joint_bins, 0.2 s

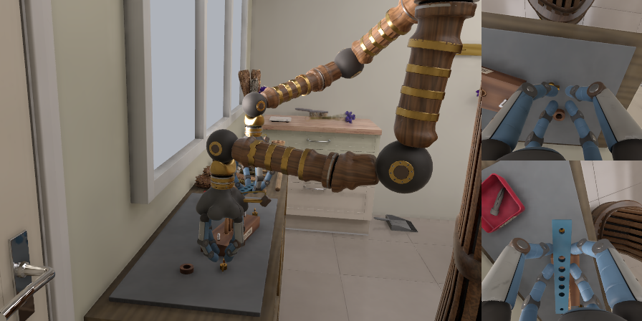R joints 41 58 -109 89 56 -74 -75, 625 -146 133, 0 -1 -100, -68 73 0, 46, tips 0 -33 178, 33 1 178, 2 32 177, -33 -1 177. L joints -18 -1 19 96 0 -96 -21, 533 244 73, -1 0 -100, -94 35 1, 28, tips 0 23 179, 23 0 178, 0 -24 179, -24 0 179. Torso joints 697. Base. Camera 67 1138 568, 41 -88 -24, -90 -43 3

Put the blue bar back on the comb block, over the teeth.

114 125 133 125 126 126 131 40 128 128 128 128 128 128 128 128 128 128 128 128 128 128 128 128 128 128 128 37 128 128 128 128 128 128 128 128 128 128 128 128 128 128 128 128
